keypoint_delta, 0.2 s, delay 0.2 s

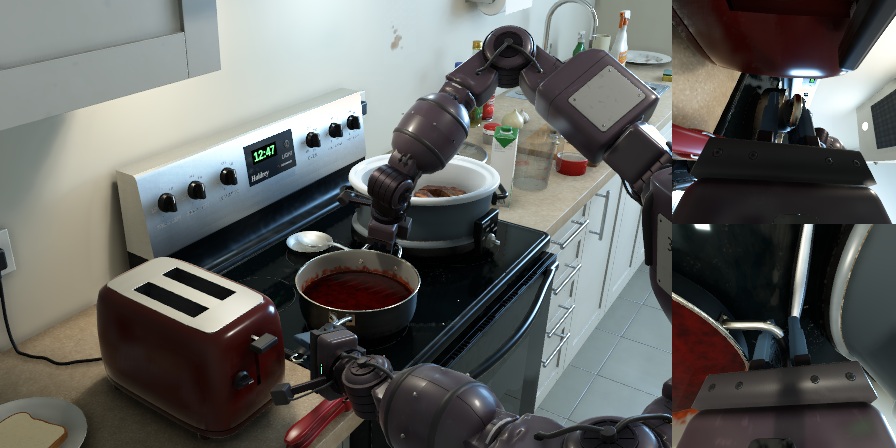R 99 697 1334, -2 94 33, 35 -31 88, 14. L -47 664 940, -54 18 82, 1 -98 22, 15. Camera 778, 0 43 90, 100 0 0

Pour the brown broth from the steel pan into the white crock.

R497410503503496512492505488 L509416501496514495496487500
